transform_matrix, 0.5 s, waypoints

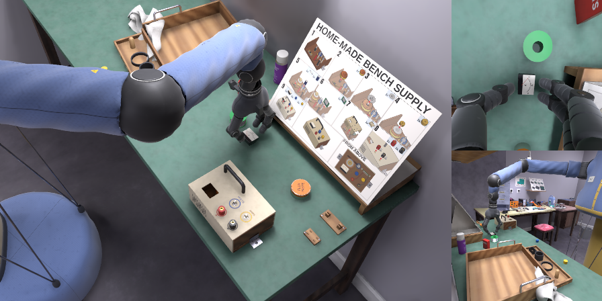R 872 -137 48, 5 2 -100, 92 39 5, 45, tips 0 -34 177, 15 33 178, -15 33 178. Base. Camera 608 -994 1159, 13 58 -80, 98 -22 0
matrix: -0.395 0.918 0.047 0.872 0.919 0.394 0.020 -0.137 0.000 0.051 -0.999 0.048; gripper: 0.045; thumb: 0.000 -0.034 0.177; index: 0.015 0.033 0.178; middle: -0.015 0.033 0.178
base: 0.000 0.000 0.000

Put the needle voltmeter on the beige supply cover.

matrix: -0.395 0.917 0.048 0.873 0.919 0.394 0.022 -0.137 0.001 0.053 -0.999 0.032
